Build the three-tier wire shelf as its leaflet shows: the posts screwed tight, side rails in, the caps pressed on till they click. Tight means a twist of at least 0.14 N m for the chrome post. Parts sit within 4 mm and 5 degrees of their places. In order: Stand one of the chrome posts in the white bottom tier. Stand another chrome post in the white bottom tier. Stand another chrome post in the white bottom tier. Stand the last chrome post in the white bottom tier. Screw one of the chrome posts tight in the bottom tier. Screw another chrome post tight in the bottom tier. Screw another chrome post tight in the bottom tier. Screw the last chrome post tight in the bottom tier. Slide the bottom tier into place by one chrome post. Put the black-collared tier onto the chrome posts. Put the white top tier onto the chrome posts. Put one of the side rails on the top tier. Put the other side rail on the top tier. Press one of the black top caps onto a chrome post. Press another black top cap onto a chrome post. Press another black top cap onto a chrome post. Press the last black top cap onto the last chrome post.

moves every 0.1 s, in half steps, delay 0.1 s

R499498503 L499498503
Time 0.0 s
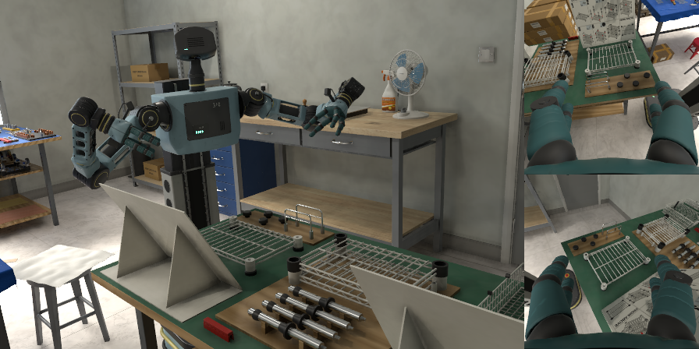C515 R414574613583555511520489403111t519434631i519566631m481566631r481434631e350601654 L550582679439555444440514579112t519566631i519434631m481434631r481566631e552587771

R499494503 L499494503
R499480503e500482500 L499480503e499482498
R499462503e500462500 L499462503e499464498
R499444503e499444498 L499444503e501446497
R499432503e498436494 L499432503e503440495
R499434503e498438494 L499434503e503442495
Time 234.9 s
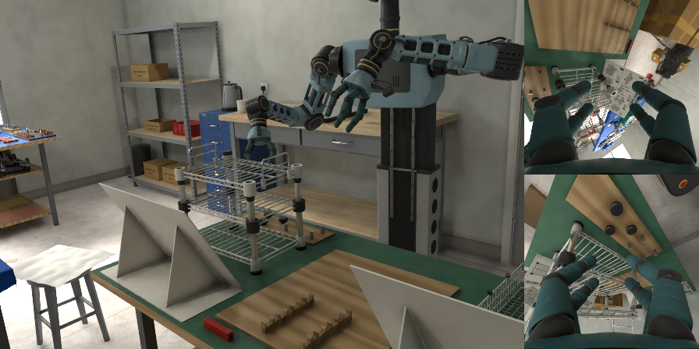C515 R495610668501586449600500502039t518472631i519528631m481527631r481473631e547580748 L547555561445579474459447426054t518535631i519465631m481465631r481535631e652525565

R513646481e520520477
R508630485e516518476
R504600492e510514480
R504568499
R503538501
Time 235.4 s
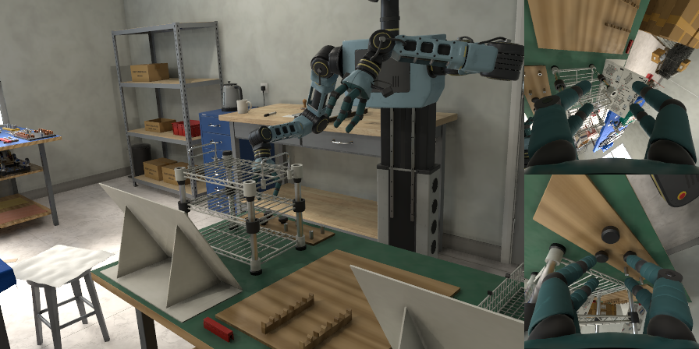C515 R498637665504586450600498506039t518472631i519528631m481527631r481473631e552583745 L547555561445579474459447426054t518535631i519465631m481465631r481535631e652525565

hold
hold
R502500499501500502500
hold
hold
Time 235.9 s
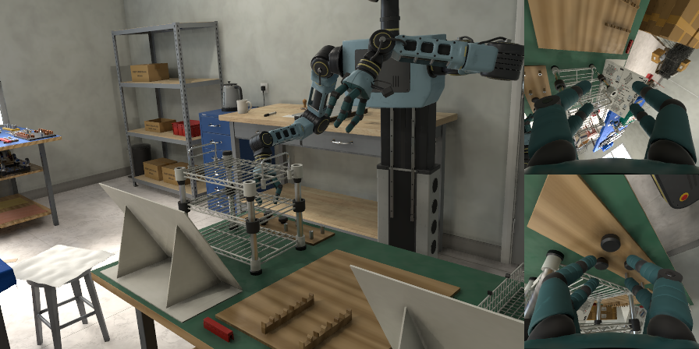C515 R498640665504587450600499506039t518472631i519528631m481527631r481473631e552584744 L547555561445579474459447426054t518535631i519465631m481465631r481535631e652525565

hold
R502506499
R503516497
R504532492
R505542490
R503540491
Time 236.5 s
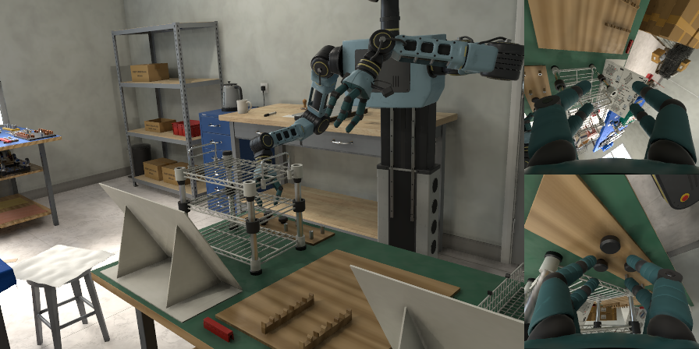C515 R498642664504587450600499506039t518472631i519528631m481527631r481473631e552584743 L547555561445579474459447426054t518535631i519465631m481465631r481535631e652525565

R505532494
R501518497
R502508499
hold
hold
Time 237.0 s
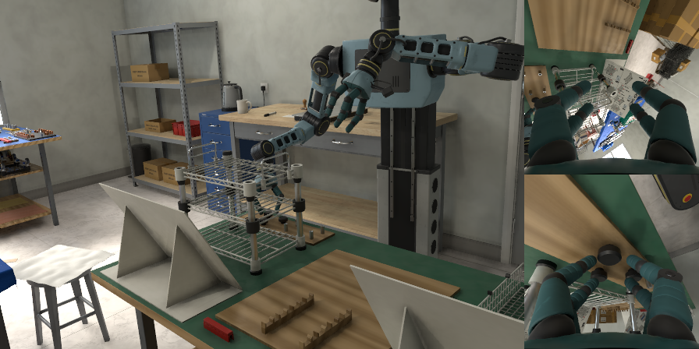C515 R498648663504587450600499506039t518472631i519528631m481527631r481473631e552585741 L547555561445579474459447426054t518535631i519465631m481465631r481535631e652525565

hold
R501506502t500511500i500489500m500490500r500511500
R501510502t500506499i500490498m500490498r500509498
R503510501t500504500i500496500m500496500r500504500
R503506501m500495500r500504500
Rt500509497i500487496m500490497r500510497
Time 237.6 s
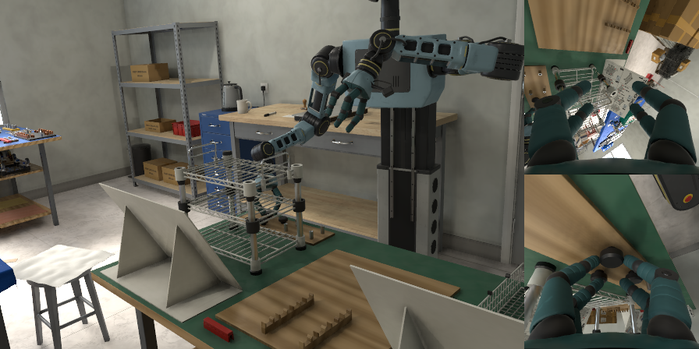C515 R498649663503587450600500506029t518477631i519523631m481520630r481480630e552586741 L547555561445579474459447426054t518535631i519465631m481465631r481535631e652525565

Rt500519493i500472488m500475489r500525489
Rt500527488i500461479m500466480r500534480
R503496501i500461478m500473483r500527483
R503486501i500461479m500480488r500520488
R500468500i500462480m500481489r500519489e503500501
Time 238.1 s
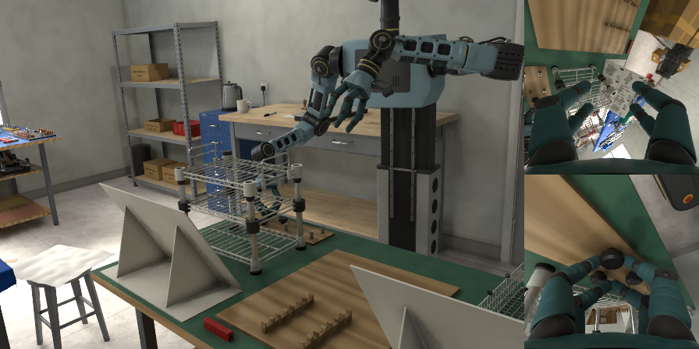C515 R498650663503587450600499506025t518480630i519522631m481505625r481495625e552586741 L547555561445579474459447426054t518535631i519465631m481465631r481535631e652525565

R497438499t500524490i500463481m500482489r500518489
R492408494t500523491i500464482m500483490r500518490
R484376488r500517490
R475352481t500522491i500465483m500484491r500516491e451490499
R467338475i500466483e435492487
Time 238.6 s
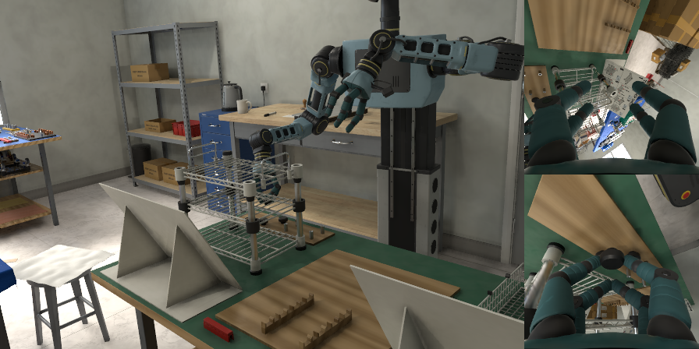C515 R497634662503587451600500506025t518480630i519522631m481505626r481495626e551584743 L547555561445579474459447426054t518535631i519465631m481465631r481535631e652525565

R464330472e421492475
R461328470t500521492i500467484m500485491r500515491e407486466
R461326468r500515492e398480455
R459328458497498497500m500486492e383468443
R457338438496498493500i500467485r500514492e367446439
